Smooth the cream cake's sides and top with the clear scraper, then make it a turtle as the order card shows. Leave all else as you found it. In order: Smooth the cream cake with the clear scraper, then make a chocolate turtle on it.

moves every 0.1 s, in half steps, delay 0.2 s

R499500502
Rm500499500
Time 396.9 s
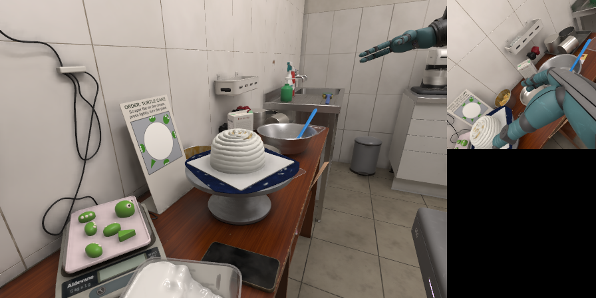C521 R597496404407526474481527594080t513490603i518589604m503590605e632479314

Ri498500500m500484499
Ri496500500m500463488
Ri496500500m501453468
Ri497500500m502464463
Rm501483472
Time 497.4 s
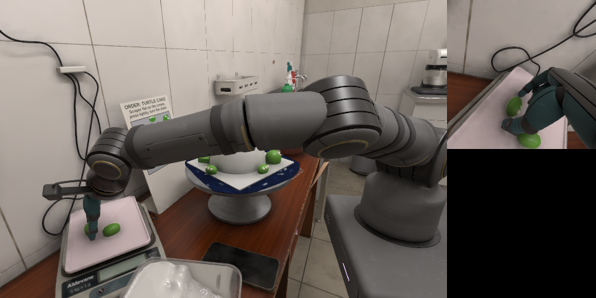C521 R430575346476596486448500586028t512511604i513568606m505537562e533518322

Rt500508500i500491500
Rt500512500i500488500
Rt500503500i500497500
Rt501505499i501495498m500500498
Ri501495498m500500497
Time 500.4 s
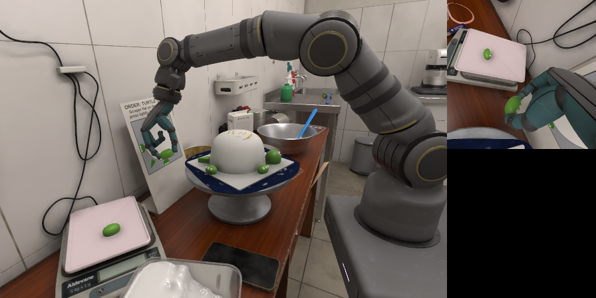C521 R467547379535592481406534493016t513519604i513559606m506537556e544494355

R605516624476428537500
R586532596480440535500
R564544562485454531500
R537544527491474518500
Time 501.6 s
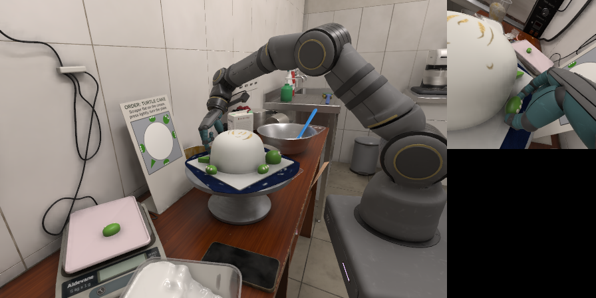C521 R492558405518596479425500434016t513519604i513559606m506537556e550496376

R500496500t500501500i500498500
R499494502t500499500i500501500
R499490502t500499500i500502500
R498478503t500498500i500502500
R496464502t500498500i500502500
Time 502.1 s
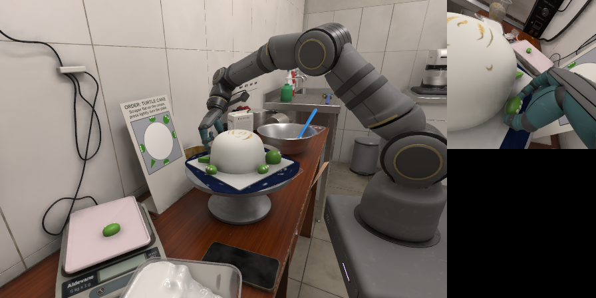C521 R492558405518596479425500434018t513518604i513560606m506537556e550496376

R485458497503500500500t500494500i500506500m500500501
R469462482508500499500t500494500i500507500m500500503
R440478456514500498500t500495500m500500505
R415494430516500499500
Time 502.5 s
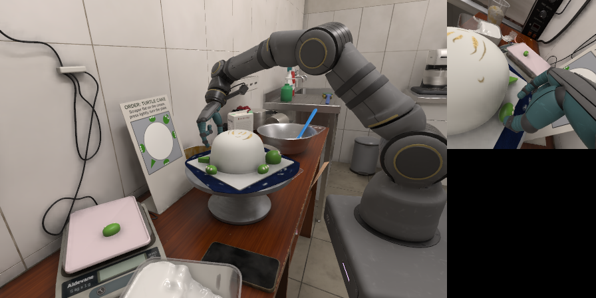C521 R491552405518596480425501434024t512514604i513564606m505537556e550496376

R393510406514500501500m500500503
R380522387513500502500m500500502
R379530374511502506500
R382534366507502510500e455526447
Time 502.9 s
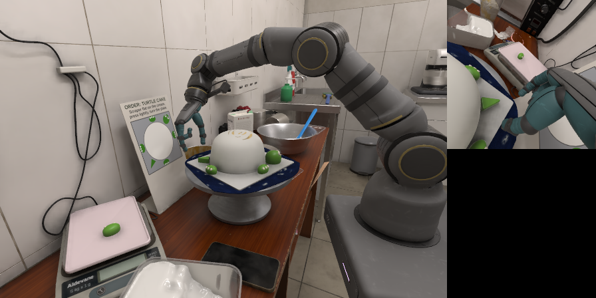C521 R476551393519597488425507434029t512511604i513568606m505537561e547496371

R390534359503502512500e456530445
R397536357501502513500
R407536360499500512500
R419538371499502512500
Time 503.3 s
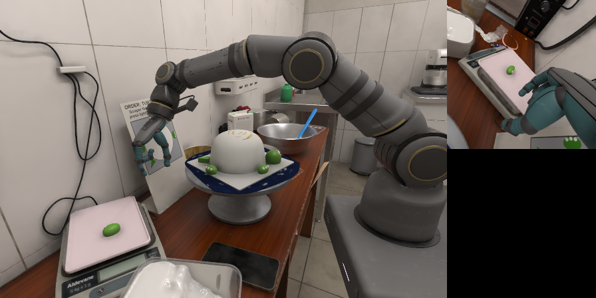C521 R456557370515599493424507435029t512510604i513568606m505537562e539501362

R439540398498500509500
R459538428498502509500
R478526462
hold
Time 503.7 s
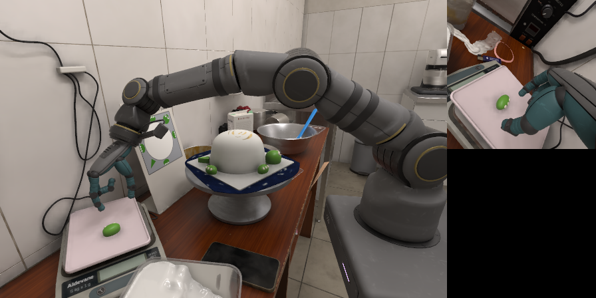C521 R442564349509599492424502435029t512510604i513568606m505537562e532508355

hold
hold
hold
R500514500500498500500t500501500i500499500
R500528500
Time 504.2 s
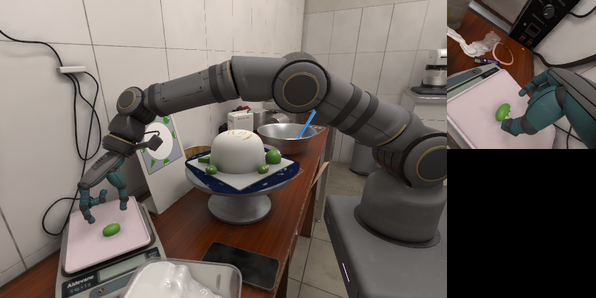C521 R440566345507599492423500436029t512510604i513568606m505537562e531509353

R500540500
R500540500
R500534500500500503500
R501524498
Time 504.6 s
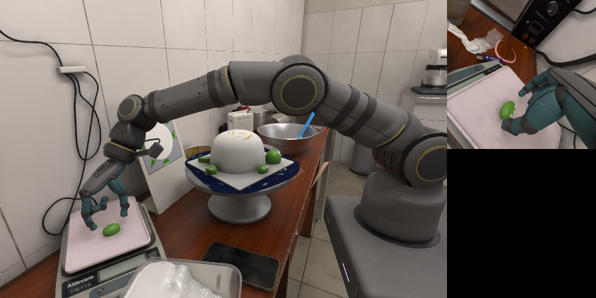C521 R440571345507599492424500435028t512511604i513568606m505537562e530510353

R502512501
hold
hold
R500498500
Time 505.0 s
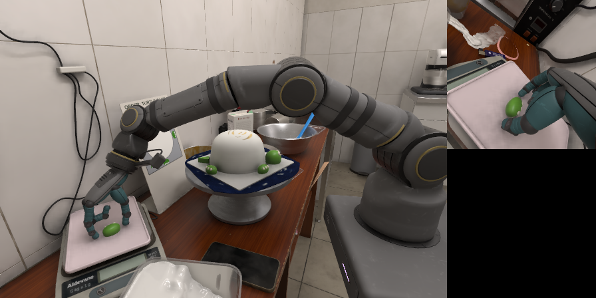C521 R440575345506600492424500435028t513511604i513568606m505537562e530511353

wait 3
Rt500505500i500495500
Rt500511500i500489500
Rt500512500i500488500
Rt500505499i500495499m500500499
Rt501505499i501495498m500500497
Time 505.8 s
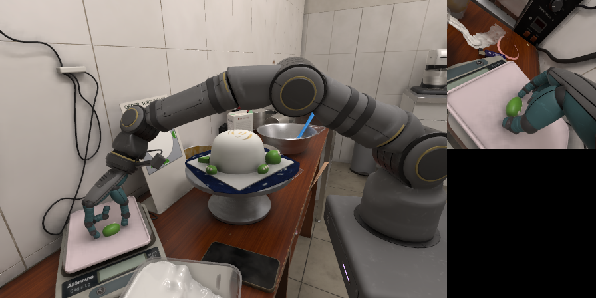C521 R440575345506600492424500435022t513515605i513563606m505537562e530511353

Rt501508499i501492498
R500496503m500500497
R500488503m500500497
R500476503
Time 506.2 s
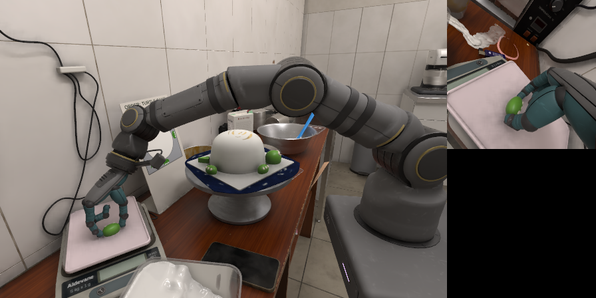C521 R440575345506600492424500435017t513518605i513560605m506537560e530511353

R499464502t500506499i501494499m500500498
R499460502
R499460502
R500468503
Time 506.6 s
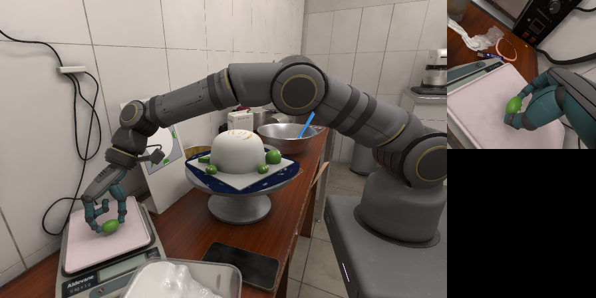C521 R440572345506600492424500435017t513519605i513560605m506537557e531510353

hold
R500492503
hold
hold
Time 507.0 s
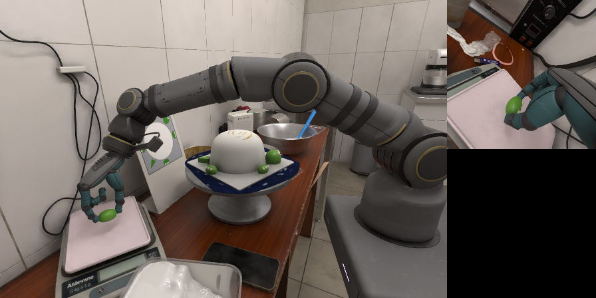C521 R440567345506600492424500435017t512519605i513560605m506537556e531509353

R504476511500506500500
R512454524502516501500
R529430556505530504500
R546420586505540506500e568416493
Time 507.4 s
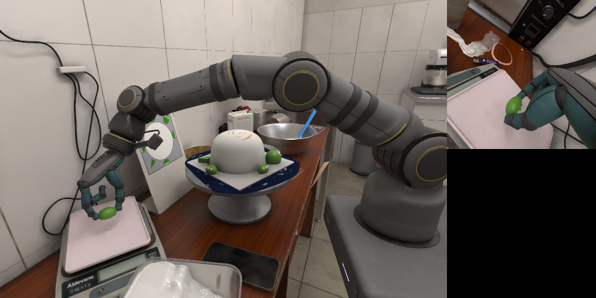C521 R440565346506600492423500437017t512519605i513560605m506537556e531509353

R565416615506548509500
R578418630503554512500
R592424635502556511500
R602430635499556512500
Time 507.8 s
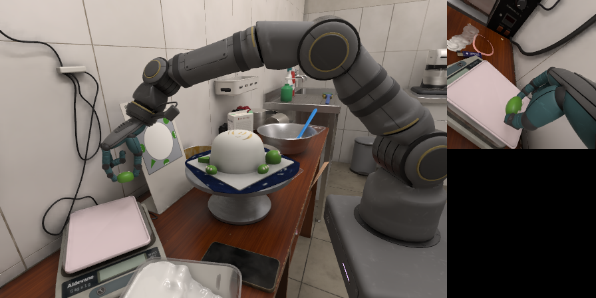C521 R448551361500600494410498457017t512519605i513560605m506537556e542496353

R613438630496558509500
R622444625494558508500
R634452611492560504500i500493499
R644460598492562501500t501507498
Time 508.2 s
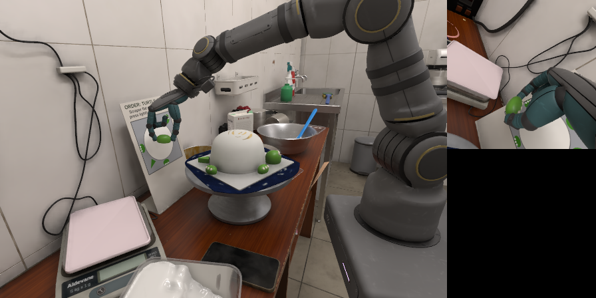C521 R466539384491599495401490491017t512519605i513560605m506537556e560483354

R656474582490564497500
R663486565489566494500i501493499
R666508545490568490500
R661528527491568488500
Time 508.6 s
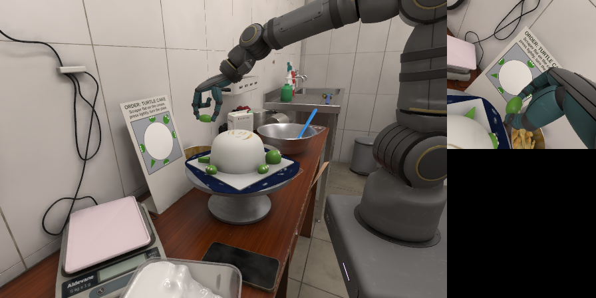C521 R491533401487599493405489528017t513519604i512560606m506537556e582477355

R636554511495564486500
R606576498497556488500
R563592492498542489500
R533598489499530492500
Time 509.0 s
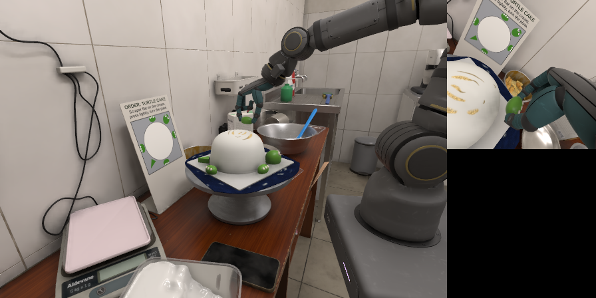C521 R518539405489599493423496563017t513519604i512560606m506537556e605479349

R509578492t500506499
R499554494500508497500t500505499i501494499
R495534496
R494528498
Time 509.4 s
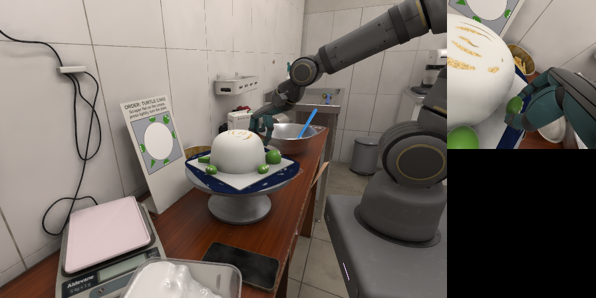C521 R524554404492599494435500576017t513519604i512560606m506537556e605480343

R496518499m500500501
hold
hold
hold
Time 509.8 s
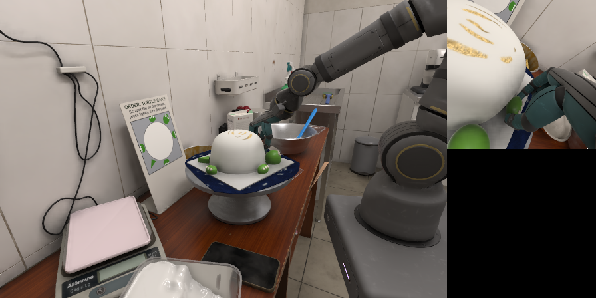C521 R523558403492599494435500576017t513519604i513560606m506537557e602479344

hold
hold
R497502500
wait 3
R499498502t500504499i500495499
Rt500501500i500498500
R499494502t500499500i500501500
R499490502t500499500i500502500
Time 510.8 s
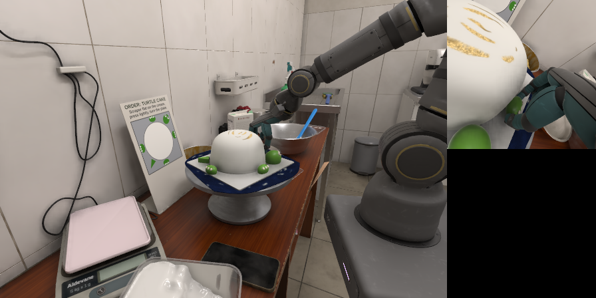C521 R523558403492600494435500576017t512519604i513560606m506537557e601479344

R499478502t500498500i500502500
R499462502t500498500i500503500
R499442502t500495500i500506500m500500501
R497424500500500503500t500489500i500510500m500500503
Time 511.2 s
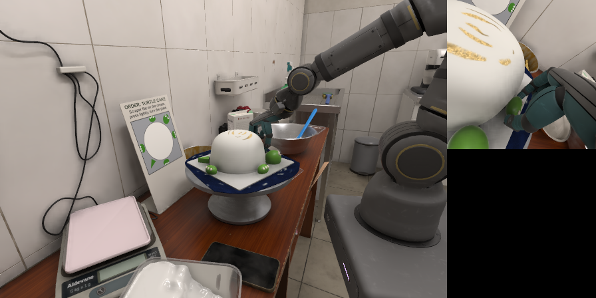C521 R523557403492599494435500576020t512517604i512562606m506537557e602479343

R484394495501498506500t500485500i500514499m500500504
R471368486502498511500t500482500i500516499
R460354473503498517500t501482499i501516499m500500502
R460360463505496521500i501512498
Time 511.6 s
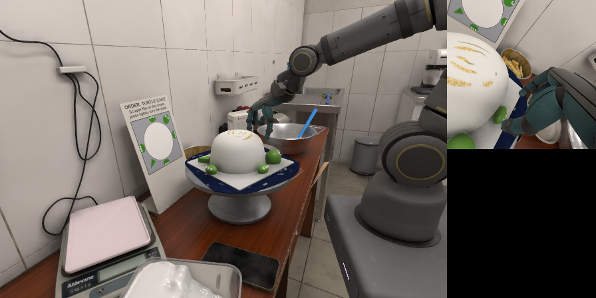C521 R523544403491599494435499576034t512507605i512572606m506537560e606480341

R470384466503496520500m500500501
R482412474502496514500
R492448487501498508500i500501500
hold
